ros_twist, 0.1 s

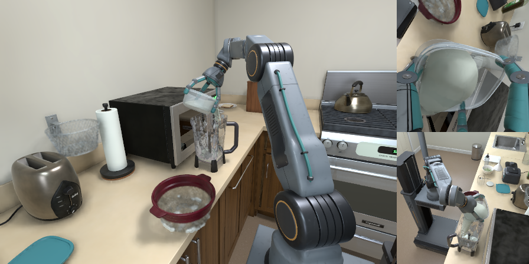R 499 -322 338, 41 48 -77, 89 -3 45, 133, tips 0 -76 147, 64 37 146, -64 34 147. Camera 102 412 511, 45 -82 -35, -88 -47 -4

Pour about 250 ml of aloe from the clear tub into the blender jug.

twist: {linear: {x: 0.000, y: 0.000, z: 0.000}, angular: {x: 0.12, y: -0.04, z: 0.00}}
gripper: {position: 0.118}
thumb: {thumb_x: 0.000, thumb_y: 0.000, thumb_z: 0.000}
index: {index_x: 0.000, index_y: 0.000, index_z: 0.000}
middle: {middle_x: 0.000, middle_y: 0.000, middle_z: 0.000}
